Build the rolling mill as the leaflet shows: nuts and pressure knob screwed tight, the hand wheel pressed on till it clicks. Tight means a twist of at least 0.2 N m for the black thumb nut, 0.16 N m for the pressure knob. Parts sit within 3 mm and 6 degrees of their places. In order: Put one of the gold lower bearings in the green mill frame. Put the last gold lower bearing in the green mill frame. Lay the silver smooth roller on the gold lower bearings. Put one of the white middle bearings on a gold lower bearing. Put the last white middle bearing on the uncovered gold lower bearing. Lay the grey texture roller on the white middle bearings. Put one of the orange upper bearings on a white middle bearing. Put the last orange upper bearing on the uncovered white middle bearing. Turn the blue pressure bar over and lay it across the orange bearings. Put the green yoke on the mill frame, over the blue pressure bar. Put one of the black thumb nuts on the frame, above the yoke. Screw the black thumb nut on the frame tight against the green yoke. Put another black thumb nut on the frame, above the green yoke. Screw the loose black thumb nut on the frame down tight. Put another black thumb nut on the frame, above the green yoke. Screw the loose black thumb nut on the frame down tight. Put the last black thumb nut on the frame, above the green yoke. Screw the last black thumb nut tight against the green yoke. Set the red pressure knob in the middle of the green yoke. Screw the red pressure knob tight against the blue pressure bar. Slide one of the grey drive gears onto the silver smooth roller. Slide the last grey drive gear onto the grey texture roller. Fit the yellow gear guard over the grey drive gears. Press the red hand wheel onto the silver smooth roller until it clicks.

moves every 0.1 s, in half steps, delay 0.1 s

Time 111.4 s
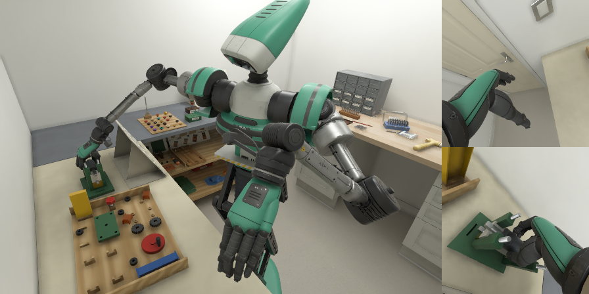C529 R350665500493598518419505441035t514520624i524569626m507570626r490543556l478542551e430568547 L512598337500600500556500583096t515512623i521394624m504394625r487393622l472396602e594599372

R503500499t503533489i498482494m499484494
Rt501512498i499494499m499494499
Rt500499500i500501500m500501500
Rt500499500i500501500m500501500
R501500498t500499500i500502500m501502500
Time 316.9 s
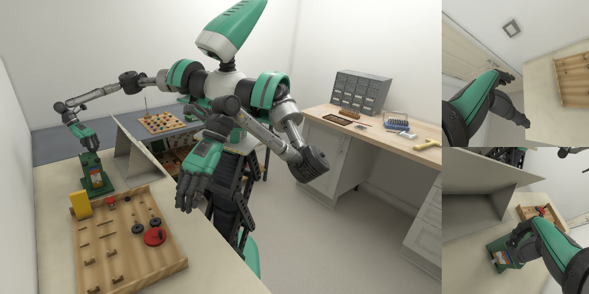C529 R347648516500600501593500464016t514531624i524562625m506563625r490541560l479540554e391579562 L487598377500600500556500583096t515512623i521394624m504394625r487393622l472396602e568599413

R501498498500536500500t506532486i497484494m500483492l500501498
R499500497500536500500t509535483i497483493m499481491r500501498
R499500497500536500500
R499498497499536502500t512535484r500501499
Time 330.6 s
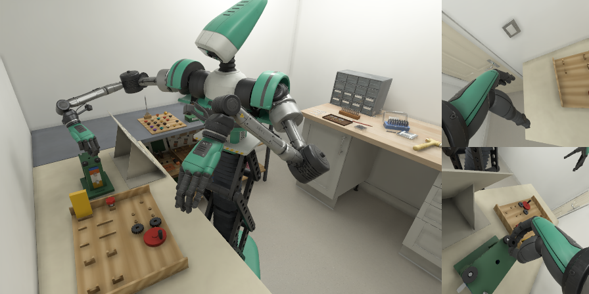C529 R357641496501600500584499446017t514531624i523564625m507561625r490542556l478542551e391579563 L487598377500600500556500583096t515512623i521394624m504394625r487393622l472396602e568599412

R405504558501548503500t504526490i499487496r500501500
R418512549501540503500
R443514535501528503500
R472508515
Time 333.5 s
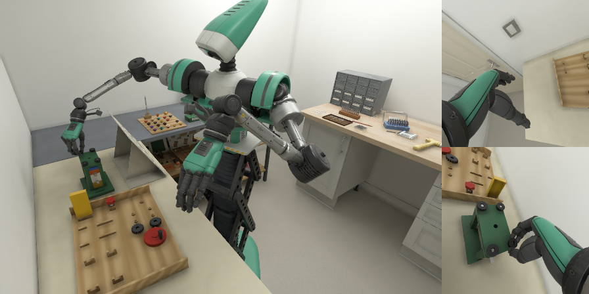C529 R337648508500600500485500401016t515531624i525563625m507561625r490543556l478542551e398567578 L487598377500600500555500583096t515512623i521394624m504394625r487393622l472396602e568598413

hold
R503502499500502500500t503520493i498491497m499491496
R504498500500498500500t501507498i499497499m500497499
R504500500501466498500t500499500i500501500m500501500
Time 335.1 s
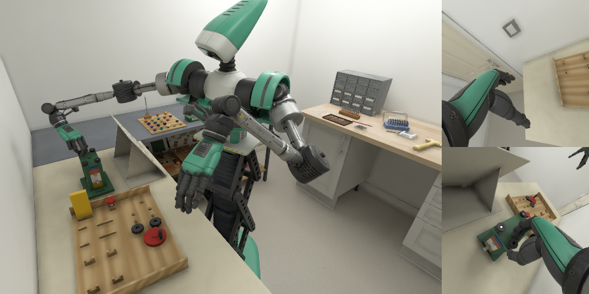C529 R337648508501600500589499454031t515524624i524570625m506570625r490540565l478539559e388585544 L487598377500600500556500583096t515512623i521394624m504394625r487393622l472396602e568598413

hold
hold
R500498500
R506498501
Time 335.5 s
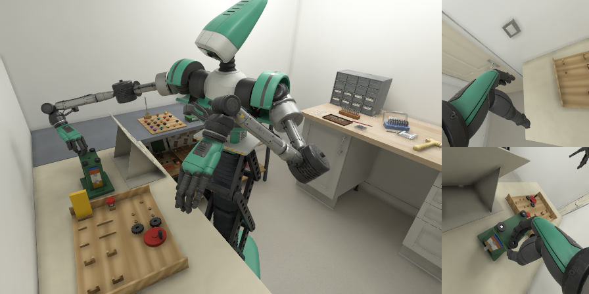C529 R337648508501600501589500454031t515524624i524570625m506570625r490541566l478539559e388585543 L487598377500600500556500583096t515512623i521394624m504394625r487393622l472396602e568598413

R515498501499498502500e500490536
R523498502
R527500504
R528500502
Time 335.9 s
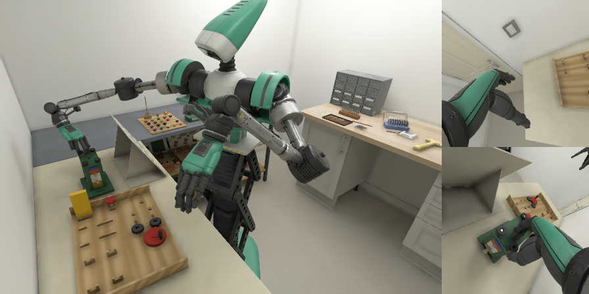C529 R340648508499600500589501455035t515520625i524570625m506570625r490541566l478539559e389583549 L487598377500600500556500583096t515512623i521394624m504394625r487393622l472396602e568598413

R529498494t501505499
R526498484t500508499
R519498474t499510499
R509498469t496511499
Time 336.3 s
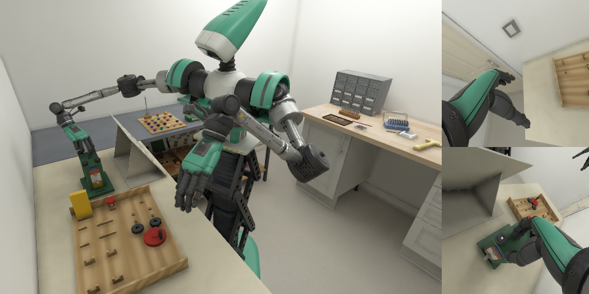C529 R345648508500600501589501454037t520518625i524570625m506570625r490541566l478539559e390582557 L487598378500600500556500583096t515512623i521394624m504394625r487393622l472396602e568598413

R499498466t493511498
R485500471t490506499
R474502481t490499500
R471502495t495496500
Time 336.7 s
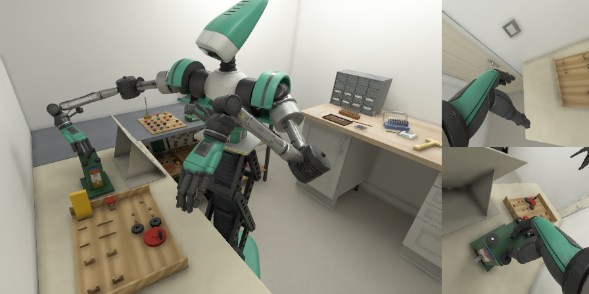C529 R344648502500600500589500454023t514532623i524570625m506570625r490541566l478539559e389583553 L487598377500600500555500583096t515512623i521394624m504394625r487393622l472396602e568598413

R472500506t498495500
R479498516t502495501
R487498522t504495501
R495498524t505496501
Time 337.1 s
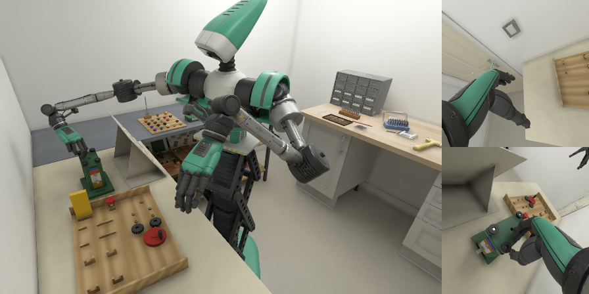C529 R339648503500600500589500454029t510526623i524570625m506570625r490541566l478539559e388585545 L487598377500600500555500583096t515512623i521394624m504394625r487393622l472396602e568598413

R506500525t506497501
R514500522t507499501
R523500518t507501501
R528498507t506504500
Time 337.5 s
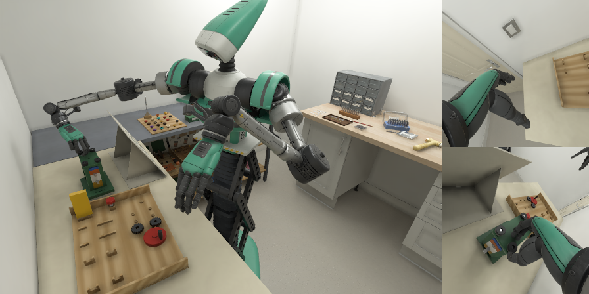C529 R340648508500600500589500455036t514519625i524570625m506570625r490541566l478539559e389584549 L487598377500600500556500583096t515512623i521394624m504394625r487393622l472396602e568598413

R531498495
R526498484t501506499
R519500476t499508499
R508500470t497508499
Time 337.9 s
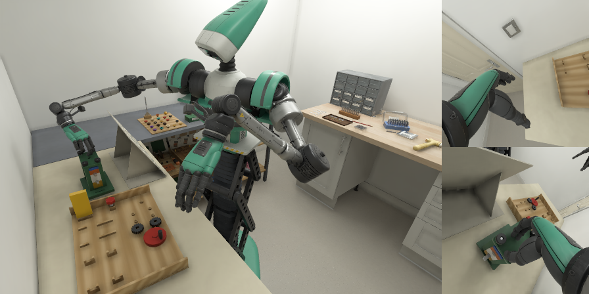C529 R345648507500600501589501454035t521520625i524570625m506570625r490541566l478539559e390582557 L487598377500600500556500583096t515512623i521394624m504394625r487393622l472396602e568598413

R497498470t494507499
R486498473t491504499
R475502483t490499500
R470502494t491495500
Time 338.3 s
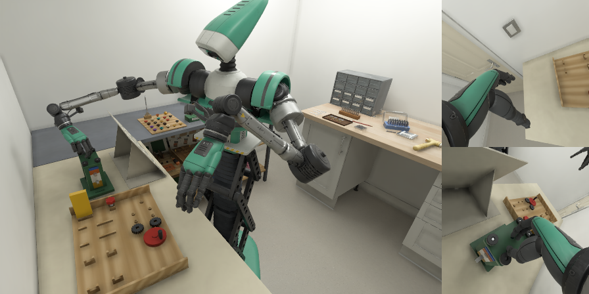C529 R345647502500600500589500454023t519532623i524570625m506570625r490541566l478539559e389584553 L488598377500600500555500583096t515512623i521394624m504394625r487393622l472396602e568598413

R471502506t494493501
R476500517t497492501
R486500524t500493501
R497498525t502495501
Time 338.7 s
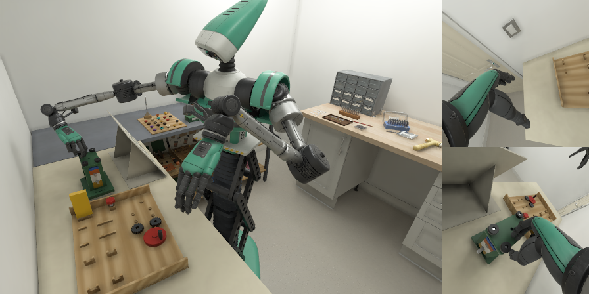C529 R338648503500600500589500454030t510525624i524570625m506570625r490541566l478539559e388585545 L487598377500600500555500583096t515512623i521394624m504394625r487393622l472396602e568598413

R506500525t503497501
R513500520t504499501
R520498514t505501500
R525498503t504503500
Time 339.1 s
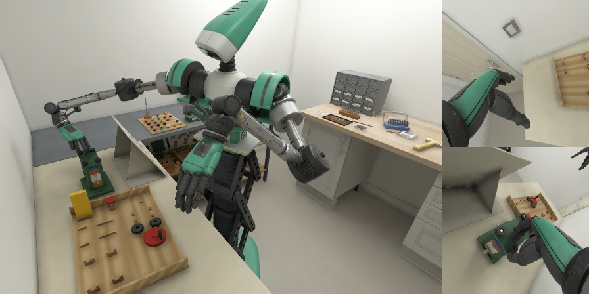C529 R340648508500600500589500455036t512518625i524570625m506570625r490541566l478539559e389584549 L487598377500600500556500583096t515512623i521394624m504394625r487393622l472396602e568598413

R529498494t504506499
R526498484t502508499
R521498475t500511499
R510500469t497511499
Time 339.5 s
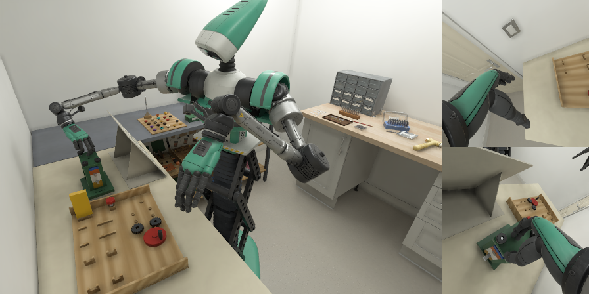C529 R345648508500600501589500454038t520517625i524570625m506570625r490541566l478539559e390583557 L487598378500600500556500583096t515512623i521394624m504394625r487393622l472396602e568598413

R497500470t494509499
R485500472t491506499
R474500481t490501499
R470500492t492496500
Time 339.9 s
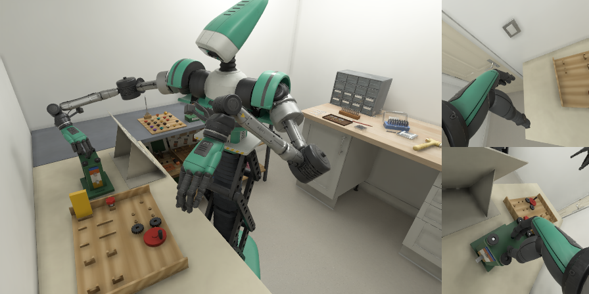C529 R344648502500600500589500454023t517532623i524570625m506570625r490541566l478539559e389584553 L487598377500600500555500583096t515512623i521394624m504394625r487393622l472396602e568598413

R471500506t495494501
R479500516t500494501
R487500522t502494501
R495498524t504495501
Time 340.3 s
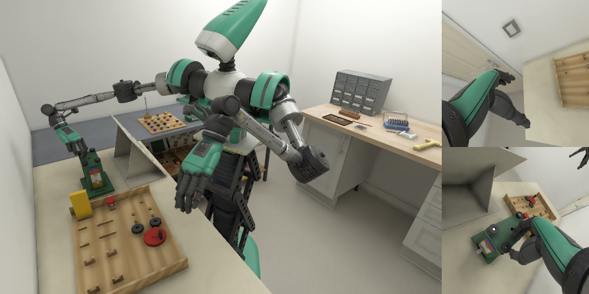C529 R339648503500600500589500455028t510527624i524570625m506570625r490541566l478539559e388585545 L487598377500600500555500583096t515512623i521394624m504394625r487393622l472396602e568598413

R503498526t505496501
R514500522t507498501
R521500517
R528498507t507503500
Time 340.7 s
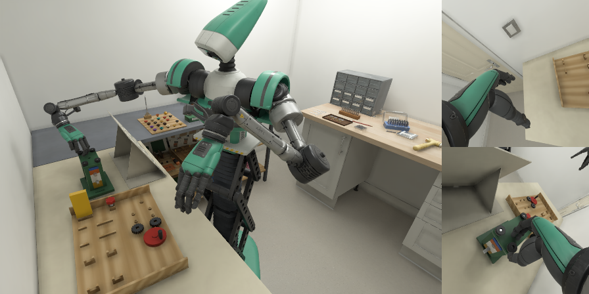C529 R340648508500600500589500455036t512519625i524570625m506570625r490541566l478539559e389585549 L487598377500600500556500583096t515512623i521394624m504394625r487393622l472396602e568598413

R529498494t505506499e502486532
R528498485t503508499
R520498477t500509499
R510498471t497509499
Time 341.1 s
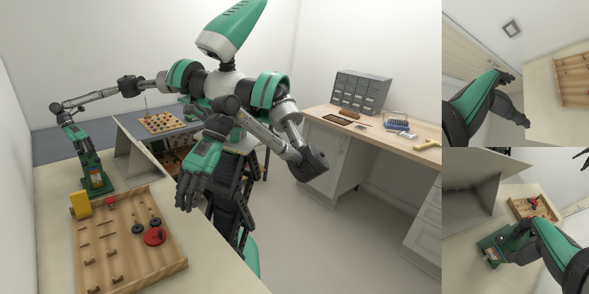C529 R345648508500600501589501454036t521519625i524570625m506570625r490541566l478539559e390582556 L487598377500600500556500583096t515512623i521394624m504394625r487393622l472396602e568599413

R498498468t495508499
R485500472t492504499
R476500481t490499500
R471502495t492496500
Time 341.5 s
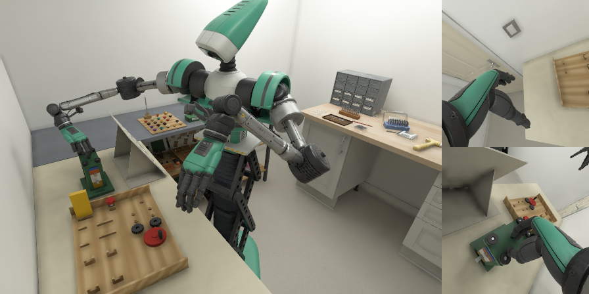C529 R344647502500600500589500454023t518532623i524570625m506570625r490541566l478539559e389584553 L487598377500600500555500583096t515512623i521394624m504394625r487393622l472396602e568599413

R472502507t494493501
R479502516t499493501
R485498522t501494501
R489498526t503495501
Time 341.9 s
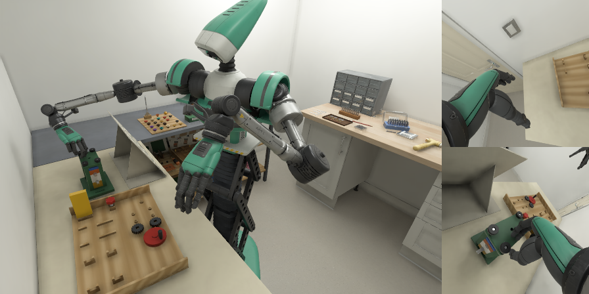C529 R339648503500600500589500455029t510526623i524570625m506570625r490541566l478539559e388585545 L487598377500600500555500583096t515512623i521394624m504394625r487393622l472396602e568599412

R489500526t505497501
R490502520
R494500508t502501500
hold
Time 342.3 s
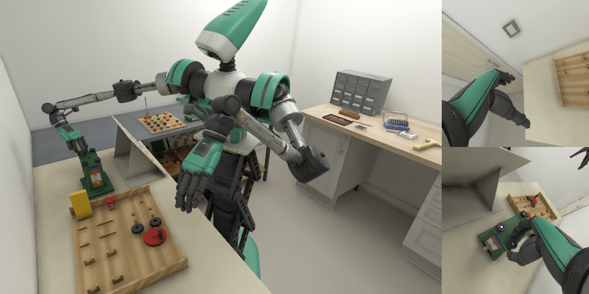C529 R337648508500600500589500455033t515522624i524570625m506570625r490541566l478539559e388585544 L487598377500600500556500583096t515512623i521394624m504394625r487393622l472396602e568599413

Rt500502500
hold
hold
hold
R511500501
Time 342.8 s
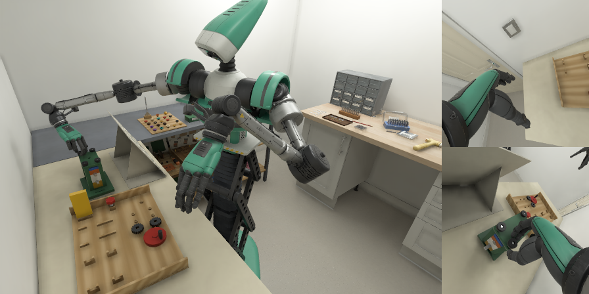C529 R336648508500600500589500455031t515524624i524570625m506570625r490541566l478539559e388585544 L487598377500600500556500583096t515512623i521394624m504394625r487393622l472396602e568599413

R522500500
R528498502
R528498502
R528498498
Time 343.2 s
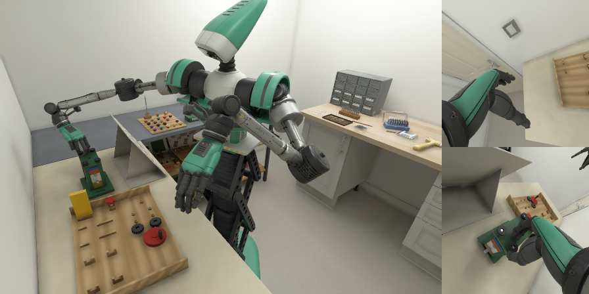C529 R340648508500600500589501455035t514520625i524570625m506570625r490541566l478539559e389584551 L487598377500600500556500583096t515512623i521394624m504394625r487393622l472396602e568599413

R528498489t502508499
R524498478t501510498
R517498470t498512498
R505498467t495512498
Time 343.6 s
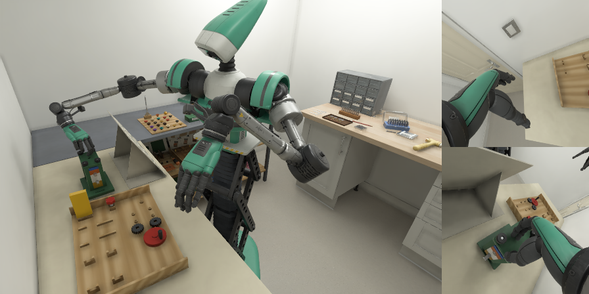C529 R345648508500600501589501454037t520518625i524570625m506570625r490541566l478539559e390583557 L487598378500600500556500583096t515512623i521394624m504394625r487393622l472396602e568599413

R491500469t492507499
R478500476t490502499
R475502488t494498500
R475500501t499495501
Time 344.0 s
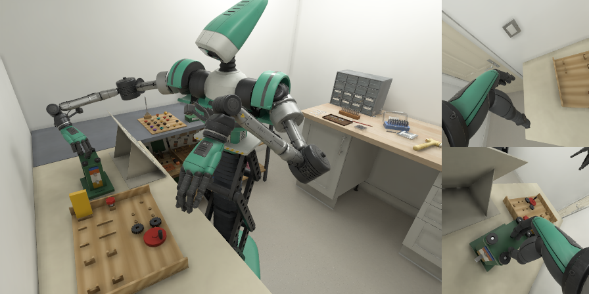C529 R344648502500600500589500454024t514530623i524570625m506570625r490541566l478539559e389584551 L487598377500600500555500583096t515512623i521394624m504394625r487393622l472396602e568599413

R476500513t502495501
R481498520t503495501
R489500526t504495501
R500500527t505495501
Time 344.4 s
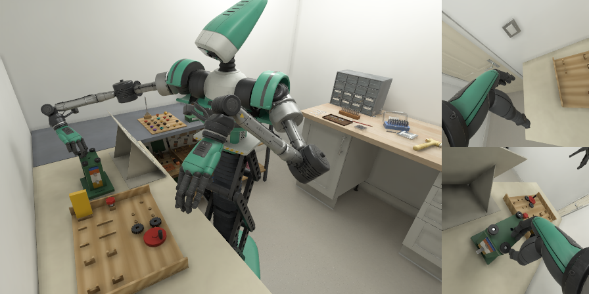C529 R339648503500600500589500455028t511527623i524570625m506570625r490541566l478539559e388585545 L487598377500600500555500583096t515512623i521394624m504394625r487393622l472396602e568599413

R508500529t507497501
R518500522
R525498512t507502501
R528498498t504504500
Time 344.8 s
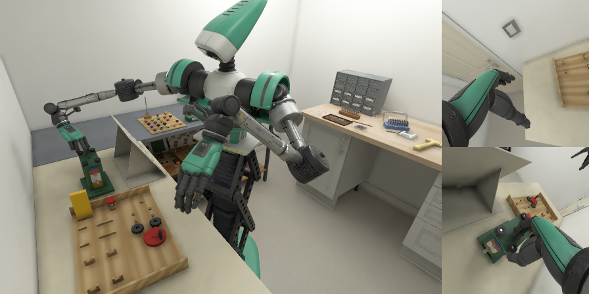C529 R340648508500600500589500455035t516519625i524570625m506570625r490541566l478539559e389585551 L487598377500600500556500583096t515512623i521394624m504394625r487393622l472396602e568599412

R528498487t502505500
R521498479t499505499
R512498475t496506499
R500500473t494504499
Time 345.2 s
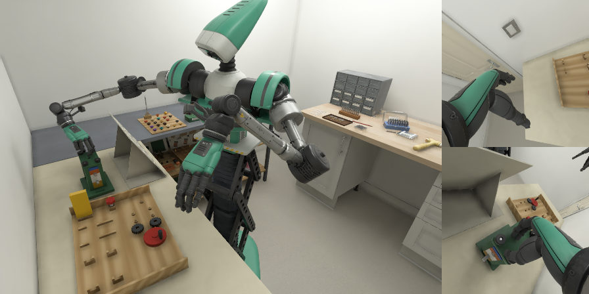C529 R345648507500600501589500454033t522522625i524570625m506570625r490541566l478539559e390583557 L487598377500600500556500583096t515512623i521394624m504394625r487393622l472396602e568599413

R492500471
R480500477t489500500
R473500487t489496500
R469502500t491494501
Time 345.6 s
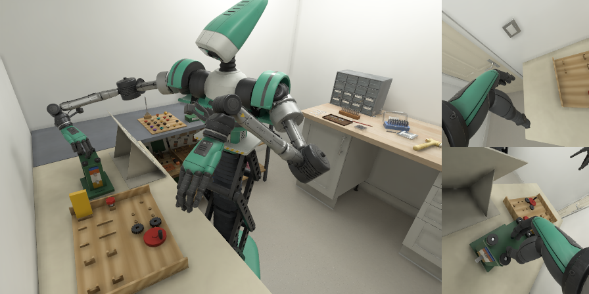C529 R345648502500600500589500454024t519531623i524570625m506570625r490541566l478539559e389585552 L487598377500600500555500583096t515512623i521394624m504394625r487393622l472396602e568599413

R472502511t496493501
R481500520t500495501
R488498525t503498500
R490500526t504500500
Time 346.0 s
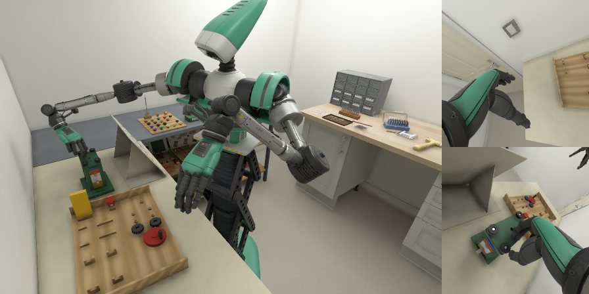C529 R339648503500600500589500455031t510524624i524570625m506570625r490541566l478539559e388586545 L487598377500600500555500583096t515512623i521394624m504394625r487393622l472396602e568599412

R489500522t505501500
R494500513
R497500505
hold
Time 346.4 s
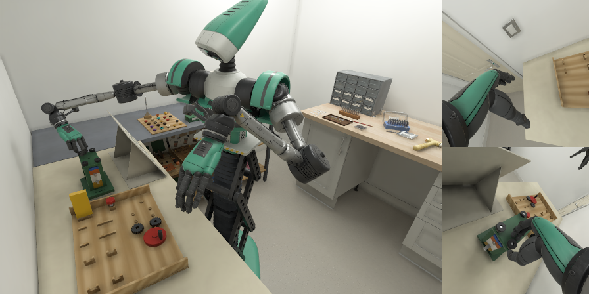C529 R337648508500600500589500455031t515523624i524570625m506570625r490541566l478539559e388585544 L487598377500600500556500583096t515512623i521394624m504394625r487393622l472396602e568599413

hold
hold
Rt500504500i500496500m500495500
hold
Rt500504500m500495500
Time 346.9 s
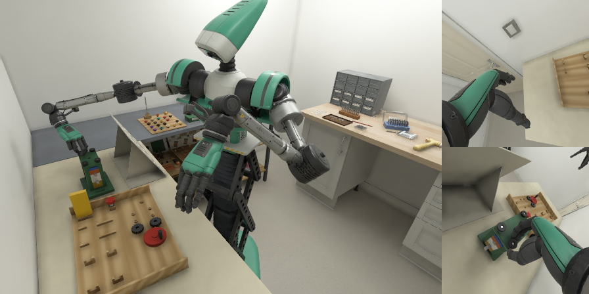C529 R337648508500600500589500455027t515526624i524568625m506567625r490541566l478539559e388585544 L487598377500600500556500583096t515512623i521394624m504394625r487393622l472396602e568599413

Rt500504500i500496500m500495500
Rm500495500
Rt500499500i500496500m500501500
Rt500501500i500501500m500498499
Rt501515496i499495499m499492497r500500499l501500499
R499502502500520500500t502527490i498489496m499486494r500500497l501500497
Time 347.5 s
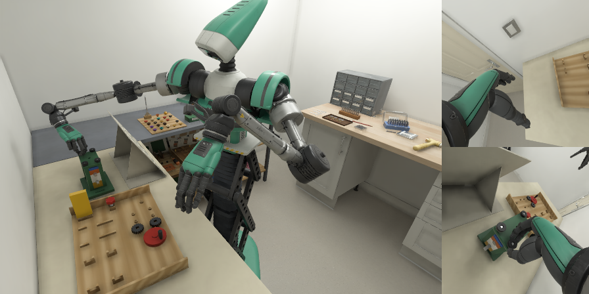C529 R337648508500600500589500455021t515528625i524564625m506564626r490541566l478539559e388585544 L487598377500600500556500583096t515512623i521394624m504394625r487393622l472396602e568599413

R499502502500558500500t502523492i498490497m499488495e508486580
R501502503499586502500t502525491i498488496m500487495r500500497l501500497
R501500503499596502500t503527489i498486495m500486493r500500497l501500498
R502500501499596502500t503530487i498484494m500484493l500500498
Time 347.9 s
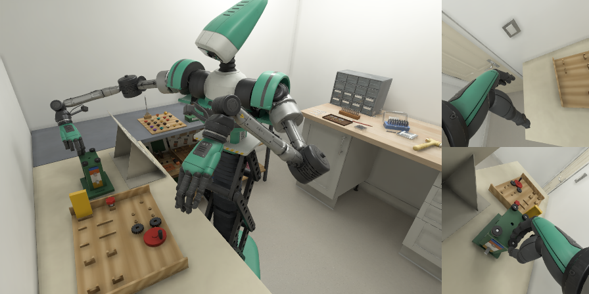C529 R337648508499600501561501421017t515531624i524563625m506562625r490540562l479539556e390583558 L487598377500600500556500583096t515512623i521394624m504394625r487393622l472396602e568599412

R502500501497598501500t505534484i497483493m499482491r500500497l500500498
R503500499497578501500l500500498
R503500499498540499500i497484494r500501497l500501498
Rl500501498
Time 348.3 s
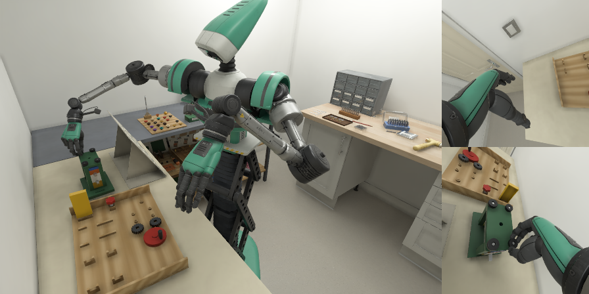C529 R338649508500600501507501400016t514532624i523563625m504562625r490540559l479540553e396570575 L487598377500600500556500583096t515512623i521394624m504394625r487393622l472396602e568599412

Rt504527489i498487496m501486494r500501498
Rr500501498l500501499
Rt505530487i497485495m501485493l500501499
R501500498499512502500t505533484i497483493m500483491r499501499l500501499
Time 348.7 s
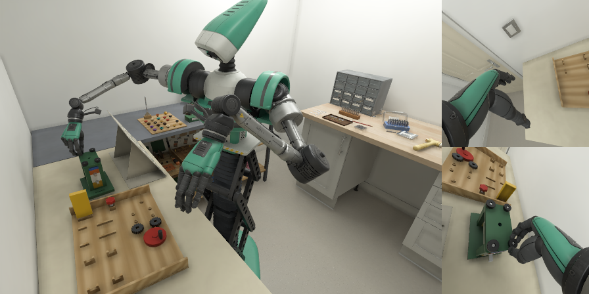C529 R338649508500600500505500400016t515531624i524563625m505562625r490542556l478541551e397569576 L487598377500600500556500583096t515512623i521394624m504394625r487393622l472396602e568599412

R501500498499536502500r499502499
R503500499500558500500m500483492
R502500501500566500500t504528488i498487495m500487494
R502500501500564500500t504525490i498488496m500488495
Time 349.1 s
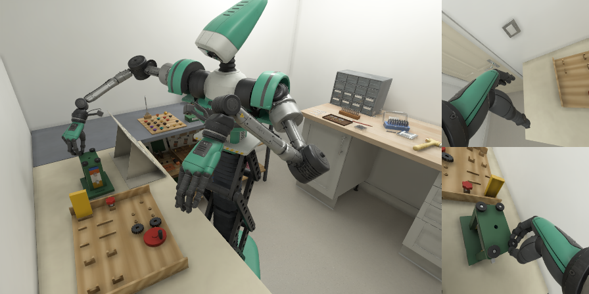C529 R338649508500600500476500403016t514531623i524562625m506562625r490543555l478542551e399565579 L487598377500600500556500583096t515512623i521394624m504394625r487393622l472396602e568599412

R502500501502558501500t505529488i497486495m499485493e509464504
R500500500501550503500t506534485i496484494m500483492
R501500498499534502500
Rt506532486
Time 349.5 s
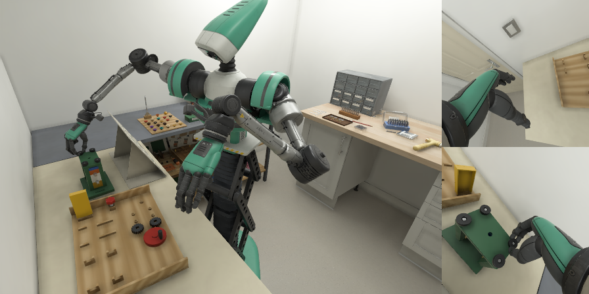C529 R338649508500600501441500420016t514531623i523562625m506562625r490543555l478542551e401557580 L487598377500600500555500583096t515512623i521394624m504394625r487393622l472396602e568599412

Ri498484494
Rt507534485i498483494
Rt505529488i498486495m499485493
Rt502513496i498494498m500494497
R501500498500502500500t500499500i499500500m500501500
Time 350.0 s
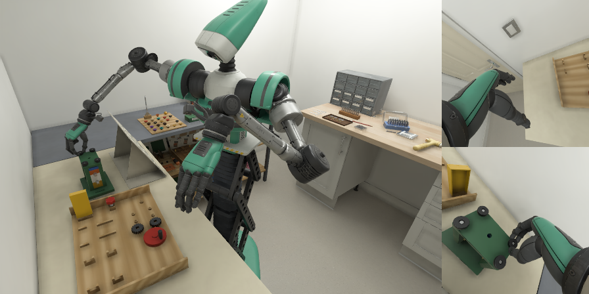C529 R338649508500600501438500421016t514531624i524562625m506562625r490543555l478542551e401555580 L487598377500600500556500583096t515512623i521394624m504394625r487393622l472396602e568599412

R499500502500486500500t500499500i499501500
R499500502501466498500t500499500i500502500m500501500e502536514
R499500502501452498500t500499500i500502500m500502500
R500500500500448500500t500496500i500504500m500505500e493546501
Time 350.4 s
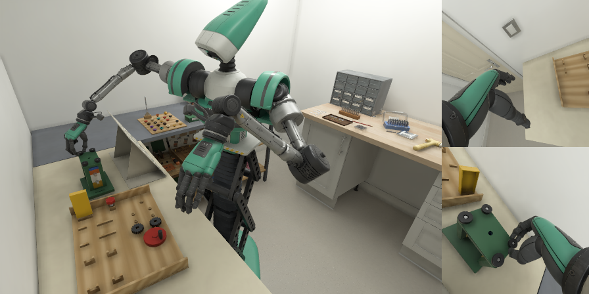C529 R338649508500600501451501413022t514528624i523565625m506564625r490543555l478542551e401558581 L487598377500600500556500583096t515512623i521394624m504394625r487393622l472396602e568599413

R499502502500434500500t501494500i500506500m500506500r500499502l500499501
R500500500500416500500t501496500r500498506l501498505
R498498499501402498500i500502500m500501500r501496506l500499504
R496498498501396498500i500499500r500498506l501499506
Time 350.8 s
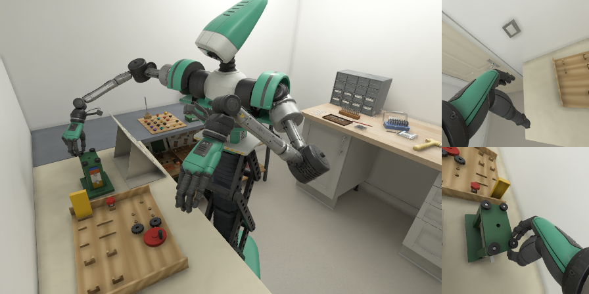C529 R338649508500600500501500400033t515523624i523571625m506571625r490542559l478540554e398568579 L487598377500600500556500583096t515512623i521394624m504394625r487393622l472396602e568599412

R498500499501394498500r500500504
R499502502501394498500r500501503l501499504
R499502502503394499500r500500502e469542367
R497502501503394499500
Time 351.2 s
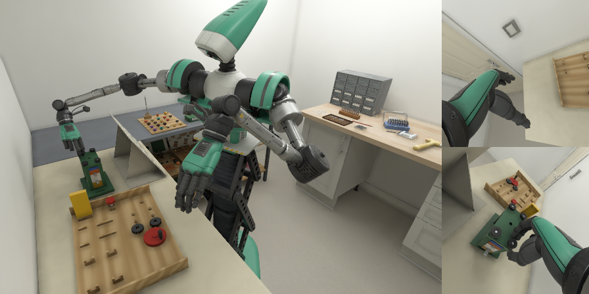C529 R337648508500600499570499429031t515523624i523569625m506570625r490541565l479539559e390581560 L487598377500600500555500583096t515512623i521394624m504394625r487393622l472396602e568599412

R498496499503418499500r500500501
R503498499504458500500
hold
hold
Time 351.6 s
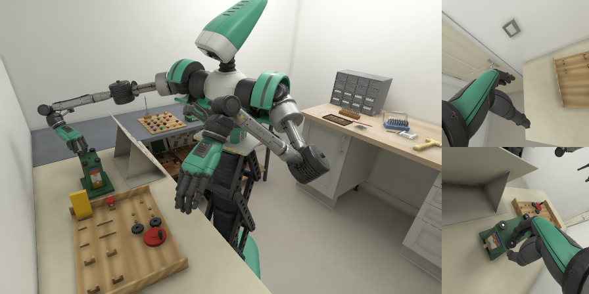C529 R336648507500600499595500469031t515523624i523569625m506570625r490540566l479539559e388584537 L487598377500600500556500583096t515512623i521394624m504394625r487393622l472396602e568599413

hold
hold
hold
hold
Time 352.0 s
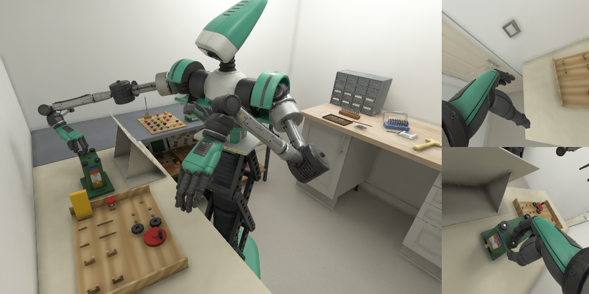C529 R336648508500600500595500469031t515523624i523569625m506570625r490540566l479539560e388584536 L487598377500600500556500583096t515512623i521394624m504394625r487393622l472396602e568599413

R500502500
hold
hold
hold
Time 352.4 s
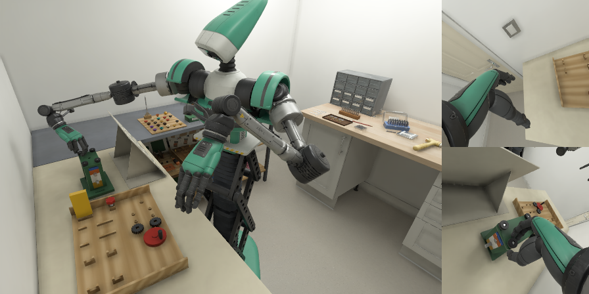C529 R336648508500600500595501469031t515523624i523569625m506570625r490540566l479539560e388584536 L487598377500600500556500583096t515512623i521394624m504394625r487393622l472396602e568599412

Rt500501500i500499500m500497500
Rt500504500i500496500m500495500
Rm500495500
Rt500503501i500496501m500495500
Rt500503501i500501501m500495500
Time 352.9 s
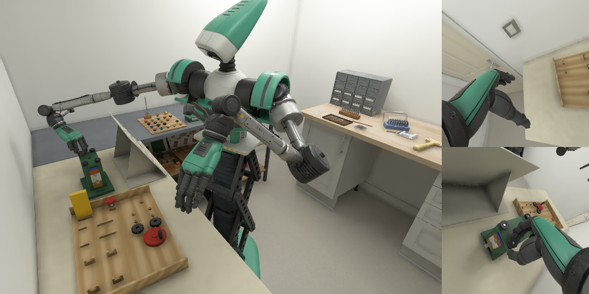C529 R336648508500600500595501469025t515526624i523567625m506566625r490540566l479539560e388584536 L487598377500600500556500583096t515512623i521394624m504394625r487393622l472396602e568599413

Rt500504501i500501500m500500499
Rt500505499m500501499
Rt500506499
Rt501507498i500496499m500496499
